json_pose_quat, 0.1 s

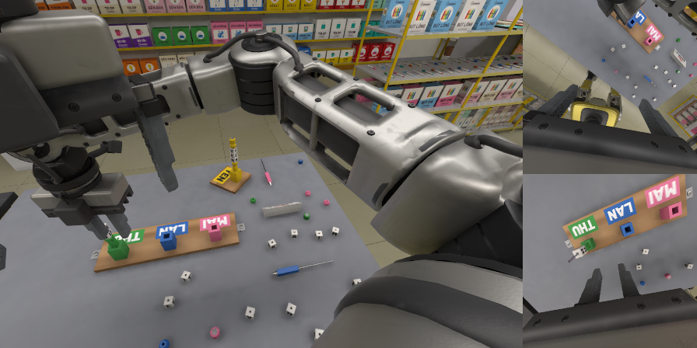R 467 5 153, 1 0 -100, -57 -82 -1, 30. L 278 -22 368, 0 0 -100, 0 -100 0, 110. Base. Camera 106 -54 499, 59 -48 -65, -63 -78 0
{"right": {"position": [0.467, 0.005, 0.153], "rotation": [0.002, -0.955, 0.296, -0.006], "gripper": 0.030}, "left": {"position": [0.278, -0.022, 0.368], "rotation": [0.000, 1.000, 0.001, 0.000], "gripper": 0.110}, "base": [0.000, 0.000, 0.000]}

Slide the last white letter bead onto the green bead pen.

{"right": {"position": [0.434, -0.025, 0.135], "rotation": [0.001, -0.938, 0.348, -0.001]}}
